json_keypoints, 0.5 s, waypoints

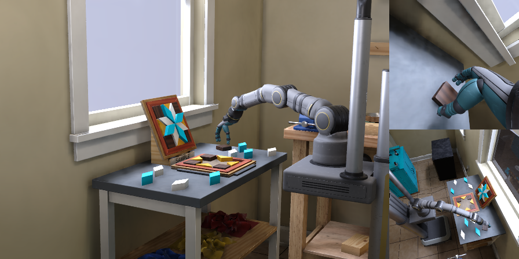R 653 -307 46, 0 0 -100, 90 -44 0, 64, tips 12 1 104, 18 77 106, 3 78 106. Base. Camera -437 1891 527, 49 -86 -17, -87 -49 1
{"arm": {"points": [652.8, -306.2, 166.4, 614.7, -288.3, 46.4, 690.5, -325.2, 46.4], "thumb": [12.5, 0.8, 104.5], "index": [17.8, 77.4, 105.6], "middle": [3.4, 78.0, 105.7]}, "base": [0.0, 0.0, 0.000]}

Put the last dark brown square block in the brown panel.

{"arm": {"points": [658.4, -314.2, 140.8, 621.2, -295.2, 20.7, 696.9, -332.8, 21.0], "thumb": [12.4, 2.4, 104.5], "index": [17.8, 76.5, 105.5], "middle": [3.4, 77.1, 105.7]}, "base": [-0.1, 0.0, 0.000]}
